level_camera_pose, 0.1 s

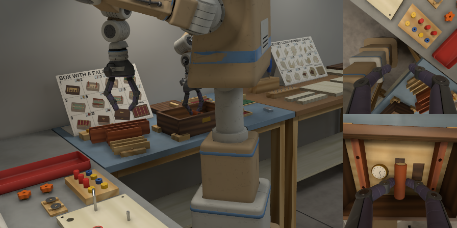R 70 483 1740, 1 100 0, 84 -1 54, 17, tips 0 -16 146, 0 17 147. L -172 307 1220, 0 100 0, -95 0 30, 34, tips 0 26 146, 0 -25 147. Base. Camera 1381, -2 27 96, 100 7 0
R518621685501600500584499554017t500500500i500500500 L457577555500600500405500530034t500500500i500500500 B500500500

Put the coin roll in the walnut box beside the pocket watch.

R517628685500600500584500555002t500520491i500473487
